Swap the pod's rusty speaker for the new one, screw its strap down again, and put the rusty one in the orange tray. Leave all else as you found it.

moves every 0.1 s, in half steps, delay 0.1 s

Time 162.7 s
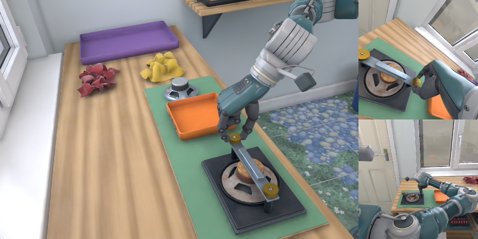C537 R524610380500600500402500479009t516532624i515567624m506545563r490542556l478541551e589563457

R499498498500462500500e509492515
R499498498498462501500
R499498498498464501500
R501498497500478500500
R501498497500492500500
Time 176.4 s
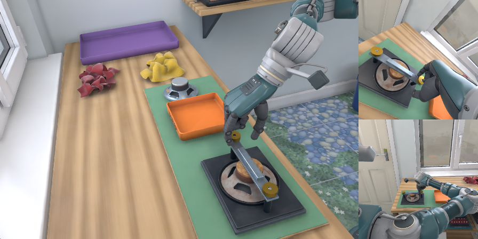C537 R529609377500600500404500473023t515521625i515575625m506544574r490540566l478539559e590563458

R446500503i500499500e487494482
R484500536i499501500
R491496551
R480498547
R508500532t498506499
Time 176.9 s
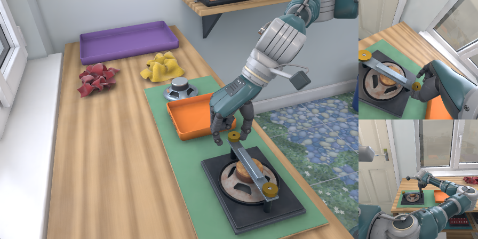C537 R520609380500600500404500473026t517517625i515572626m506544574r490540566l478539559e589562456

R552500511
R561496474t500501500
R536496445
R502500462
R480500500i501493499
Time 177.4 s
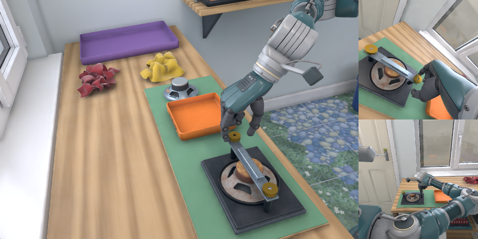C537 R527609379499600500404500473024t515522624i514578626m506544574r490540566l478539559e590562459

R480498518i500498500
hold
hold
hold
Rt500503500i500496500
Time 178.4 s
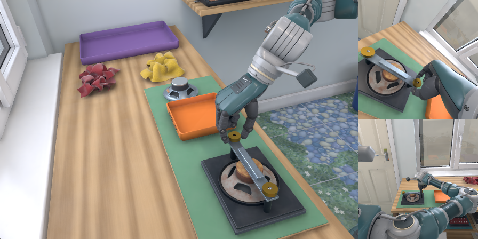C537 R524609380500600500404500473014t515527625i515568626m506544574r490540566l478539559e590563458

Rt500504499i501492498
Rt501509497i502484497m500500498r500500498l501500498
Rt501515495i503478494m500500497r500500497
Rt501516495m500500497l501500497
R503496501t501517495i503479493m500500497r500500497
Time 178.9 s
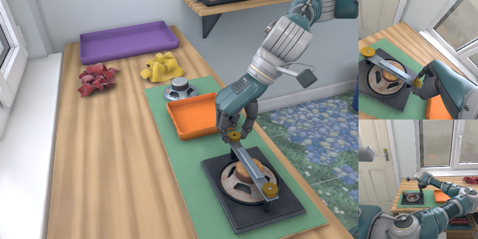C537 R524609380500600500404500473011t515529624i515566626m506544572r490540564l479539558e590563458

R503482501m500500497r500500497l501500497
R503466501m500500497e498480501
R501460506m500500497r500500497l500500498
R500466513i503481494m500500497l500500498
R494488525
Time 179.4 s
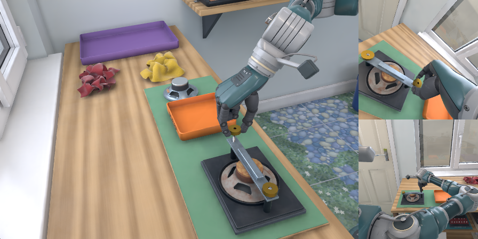C537 R524604380500600500404500473010t515529624i515564626m507544568r490540561l479539554e590560458

R490512536m500500497r500501498l500501498
R489542538
R489560538
R491570528m500501498r500501498l500501499
R496568520
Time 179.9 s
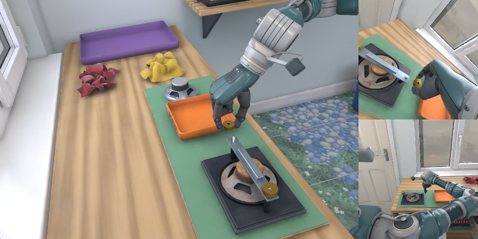C537 R521610389500600500404500473010t515529624i515565626m507544564r490541558l479540552e594562463

R500560509
R502550504r499502499l500501499e505516502
R502538499500498500500e502510499
R501526497e498506496
R501512497
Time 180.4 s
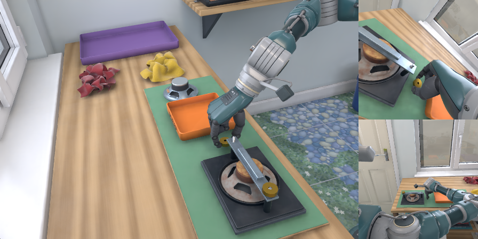C537 R520625393500600500404500472011t515529624i515565626m507545562r490543556l478542551e595567464

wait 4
R503500501
hold
hold
Rt500509498i501490498
R502498499t500499500i500499500
Ri500501500
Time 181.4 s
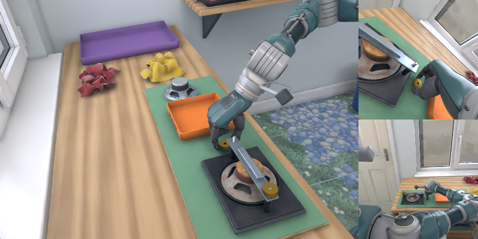C537 R520626392500600500404500472012t515528625i515565626m507545562r490543556l478542551e595568463

R500494500t500499500i500502500
R502478499t500499500i500503500
R503460496t500498500i500503500
R504440489t500494500i500506500m500499504r500499504l500499503
R508428479t500495499i500505499m500499506
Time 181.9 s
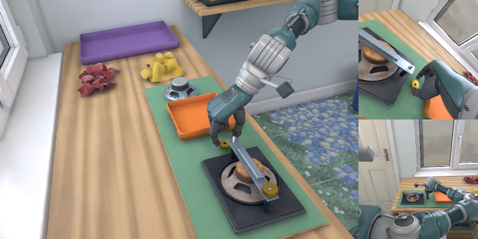C537 R520621393500600500404500472016t515525625i515568626m507545562r490543556l478542551e595566464

R514424458m500500507r500498507l501498506
R520430440t500499500m500500506l501499503
R526442419m499500506r500500504e465478459
R530458409r500500502l500500502e460480448
R532474403r500500502
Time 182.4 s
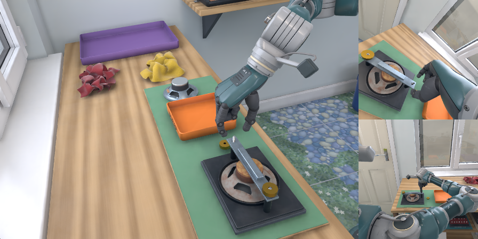C537 R525604378500600500404500472022t515521624i515573625m506544572r490541563l478540556e590560458

R531484401i500499500m500500501
R530492404r500500502l500500502
R528498409r500499501
R527504421l501500501
R523506432l501499501e481498449
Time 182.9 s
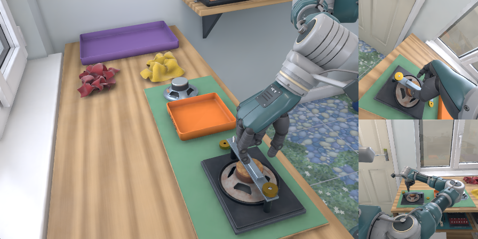C537 R532601353500600500404500472022t515521625i515573625m506544574r490540566l478540559e580559441

R519506447
R514504458
R509504476
hold
hold
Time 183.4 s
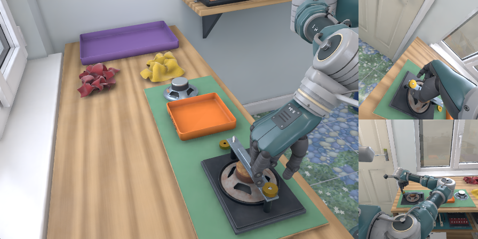C537 R535603342500600501404500472022t515521625i515573625m506544574r490540566l479539560e576560430

hold
R500516500
R497534499
R498536501
R502524499
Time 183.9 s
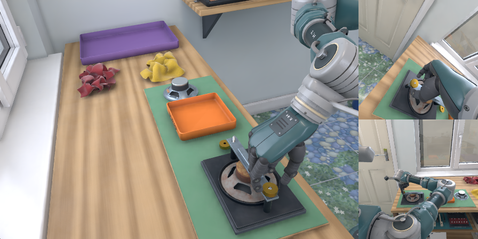C537 R534607343500600501404500472022t515521625i515573625m506544574r490540566l479539560e576562431

R504514498
hold
hold
hold
R490498516
R484498532
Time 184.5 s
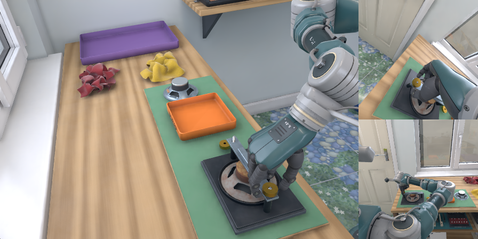C537 R534610343500600500404500472022t515521625i515573625m506544574r490540566l479539560e577564431

R503498530
R528498509
R537498470
R525500440e485498450
R486502433500500500500e484494441
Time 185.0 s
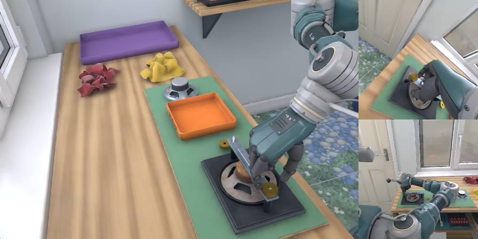C537 R536609346500600500404500472023t515521625i514575625m506544574r490540566l479539560e578564434

R456500454i501494500
R463498502i500498500
R489498538
R489498552
R479498550t495502499
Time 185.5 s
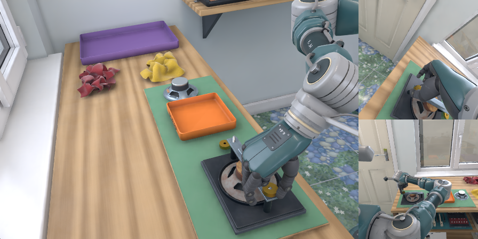C537 R531610340500600500404500472023t519520625i515572625m506544574r490540566l479539560e576563428

R517500541t494506499
R564500527t496507499e514498544
R558498492t499502500
R522498461t501500500
R515500447
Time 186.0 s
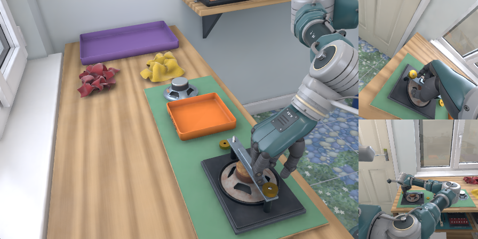C537 R538609348499600500404499473021t513522624i515572625m506544574r490540566l479539560e578563436

R525500444t501499500
R489500452
R442500470i502491499
R447500505i500498500
R482500537e507494534
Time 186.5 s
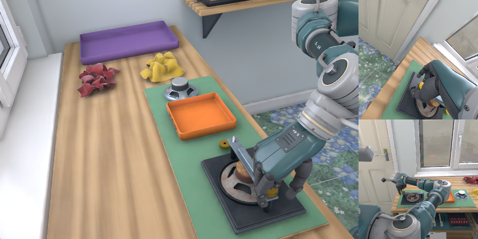C537 R533610337500600501404500472021t515522624i515572625m506544574r490540566l479539560e575564425

R488498550i500501500
R479498550
R516500543t493505499
R563500530t496507499
R557498493t499502500
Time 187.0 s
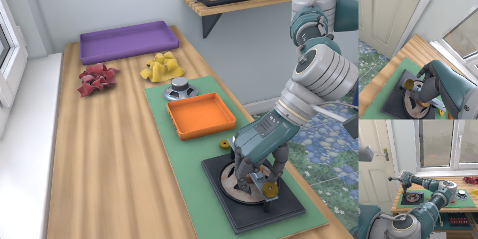C537 R531610348500600500404500472023t515520624i516572625m506544574r490540566l479539560e578563434

R522498458t501501500
R517500446e485498454
R527500445t501500500i501497500e488496459
R488498455i502492500e489500459
R439498469i501491499e491498462
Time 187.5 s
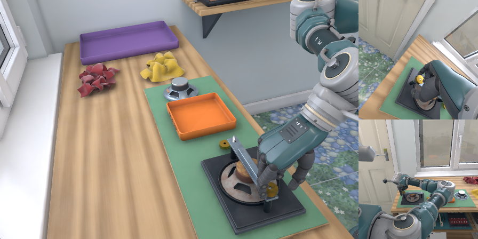C537 R539610340500600500404500473024t514522624i515578626m506544574r490540566l479539560e576564429

R447500505i500498500e499496498
R482500537
R489498552i499501500
R479500550t495500500
R515500542t493505500
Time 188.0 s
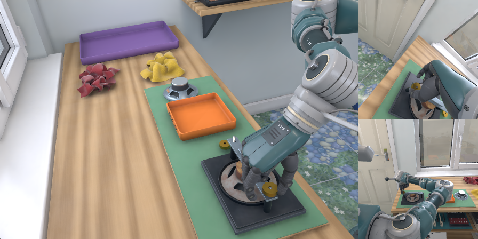C537 R531609342500600500404500472026t520517625i515572625m506544574r490540566l479539560e576563430

R562500528t496507499
R557498493t499502500
R522498461t501500500e489498468
R517500446e485496454
R527500445e488498459
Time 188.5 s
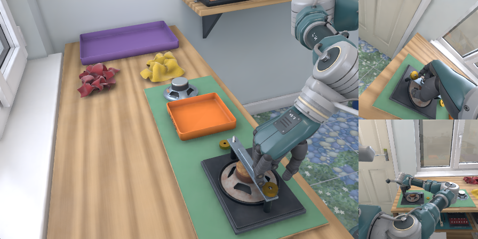C537 R537609347499600500404500473022t514522624i514575625m506544574r490540566l479539560e578564434

R489500454i502492500e489500459
R440498471i502491500e491498462
R446498503i500498500
R482500537
R488498550
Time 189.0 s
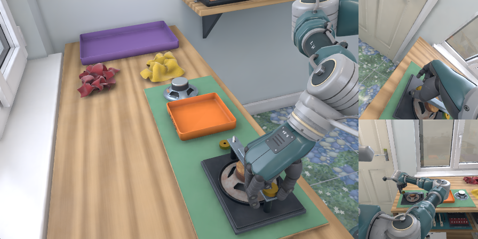C537 R531610337500600501404500472021t515521625i516571626m506544574r490540566l479539560e575563425

R479500550i500501500
R516500543t494505499
R562500528t496507499e514498544
R557498493t500502500
R522498461
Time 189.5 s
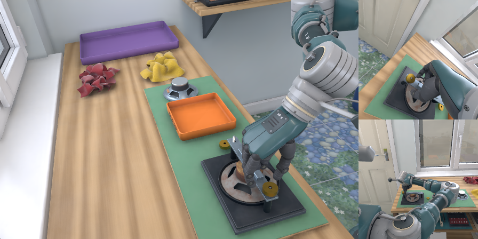C537 R535610349500600500404500472022t514521624i515572625m506544574r490540566l479539560e579563436

R517500446
R527500445
R489500454i502492500
R440500471i501492499
R444500504i500498500e498494496
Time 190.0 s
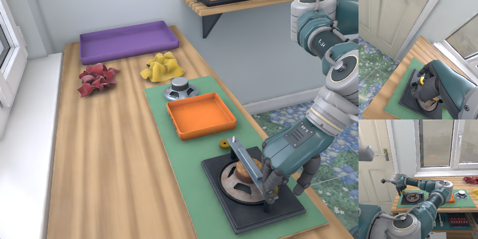C537 R538609338500600501404500472022t515522625i515574626m506544574r490540566l479539560e576564427

R482500537
R493496552
R482498551
R480500532t493504499
R492500511t496505499
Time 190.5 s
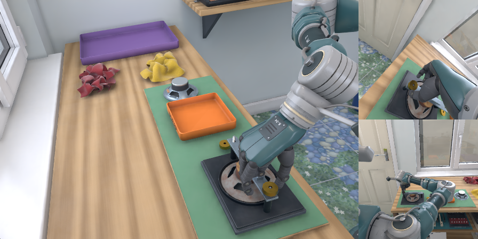C537 R530609345500600500404500472026t517517625i515572626m506544574r490540566l479539560e577563432

Rt499501500
Rt501500500
hold
hold
R540500510
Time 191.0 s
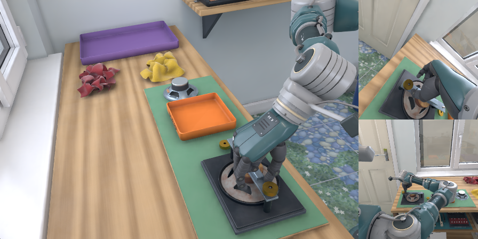C537 R528609347500600500404500472022t515522624i515572626m506544574r490540566l479539560e577563433

R572498517
R554498492e502502504
R517500461e488496466
R514502445
R526500443
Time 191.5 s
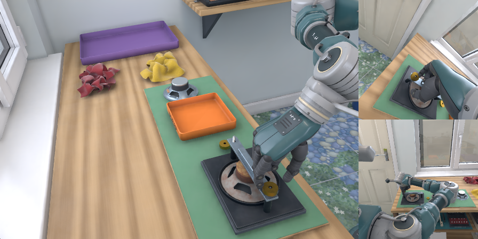C537 R537609345499600500404500473024t515521624i513577626m506544574r490540566l479539560e578563434

R489500454i502492499
R440500471i501492499
R445500506i500498500
R482500537i499500500
R488498550i500501500e511494546
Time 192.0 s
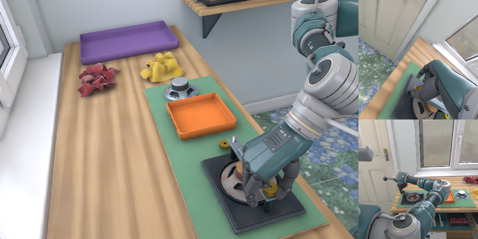C537 R531609338500600500404500472021t518521625i515572625m506544574r490540566l479539560e575564425

R479498550
R516498543t493505499
R564500527t496507499
R558498492t500502500
R522498461t501500500
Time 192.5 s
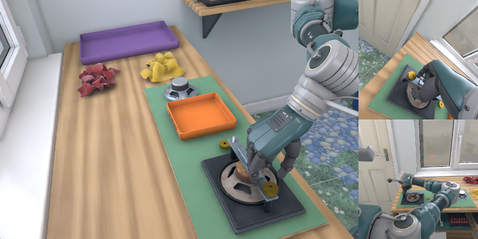C537 R537609349500600500404500472021t513522624i515572625m506544574r490540566l479539560e579564437

R515500447
R525500444e488498459
R489500452i502492500e489498457
R442498470i501491499e491498462
R447498505i500498500e499496498
